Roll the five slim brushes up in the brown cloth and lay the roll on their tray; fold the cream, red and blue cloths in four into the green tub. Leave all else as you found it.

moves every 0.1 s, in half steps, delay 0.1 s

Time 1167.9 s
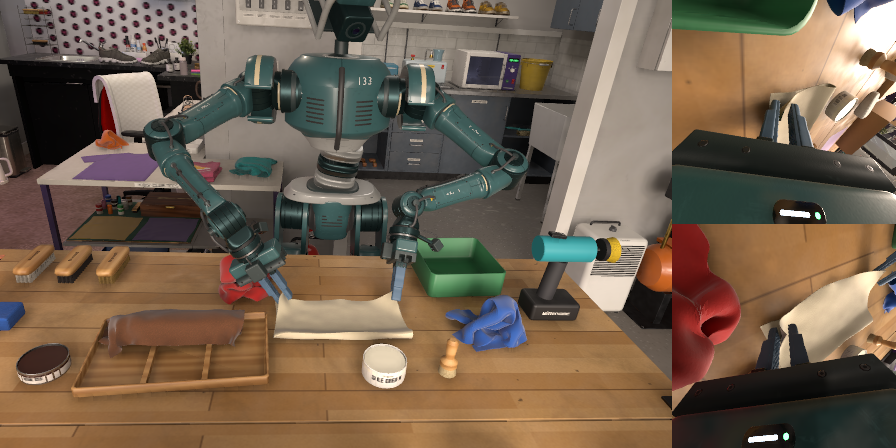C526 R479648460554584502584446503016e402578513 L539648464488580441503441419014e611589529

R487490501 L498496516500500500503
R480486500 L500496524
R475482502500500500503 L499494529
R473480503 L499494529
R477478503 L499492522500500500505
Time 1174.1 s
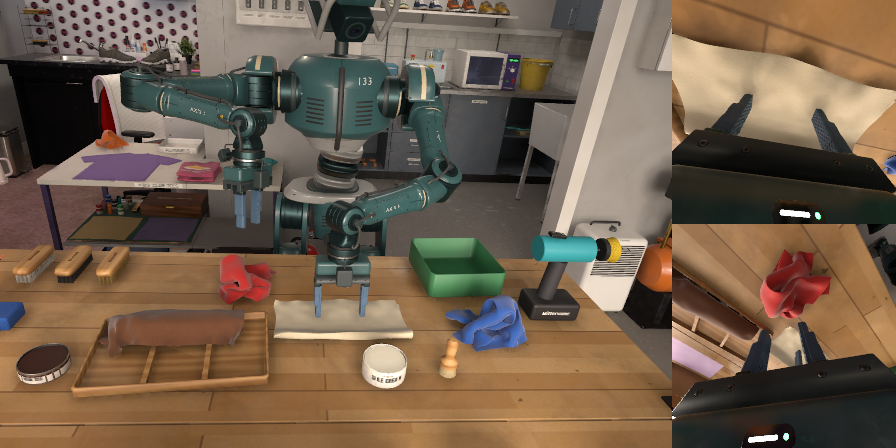C526 R456613479501598482547515587039e388552521 L508652453501599488599500511084e564592509

L500508500
L500510500
hold
hold
L500510500500500500490
L500508500
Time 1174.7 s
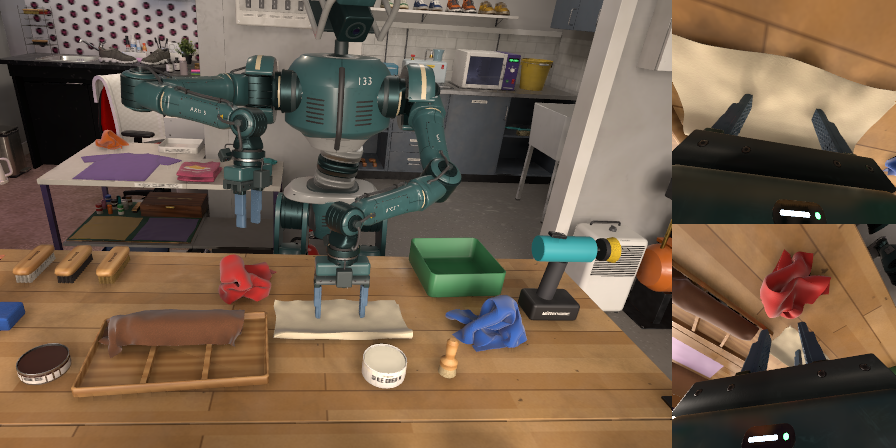C526 R456613479501598482547515587039e388552521 L508652453501599488599500511084e564592509

hold
L501508502500500500497
hold
L503508501
L503508501500500500490
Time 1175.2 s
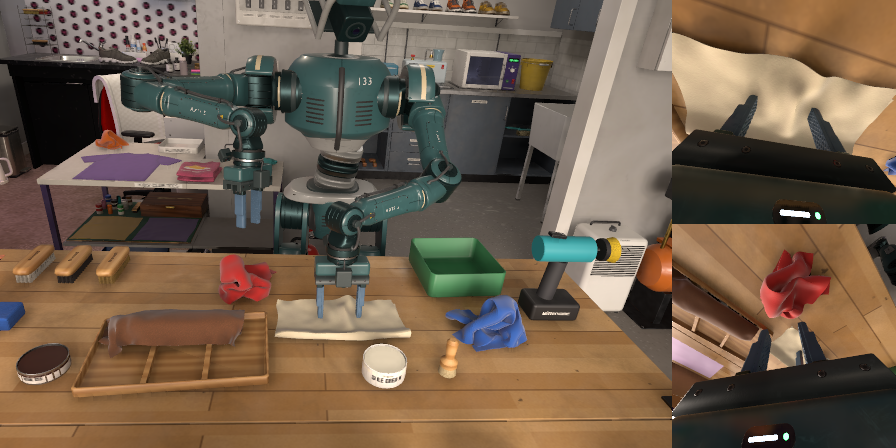C526 R456613479501598482547515587039e388552521 L508652453501599487599500511071e564592509

L503508501500500500490
hold
L501510502
L501510502503500501490
hold
hold
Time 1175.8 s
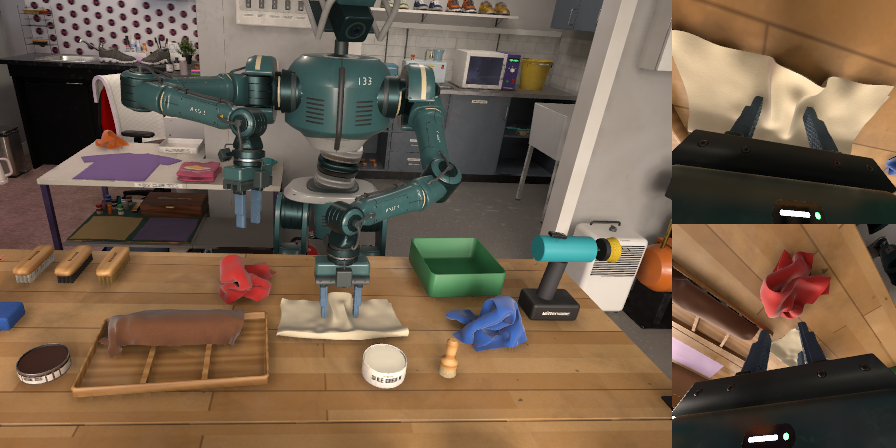C526 R456613479501598482547515587039e388552521 L508652453501599488599500510053e564592509

L501508502500500500500
L501508502500500500490
hold
hold
hold
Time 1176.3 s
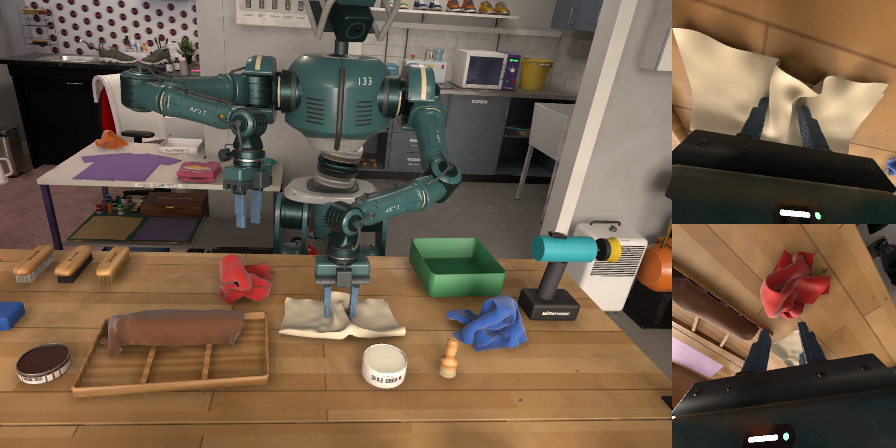C526 R456613479501598482547515587039e388552521 L508652453501599488599500510042e564592509

L502510499500500500490
hold
L501508502500500500497
hold
L501508502502500499490
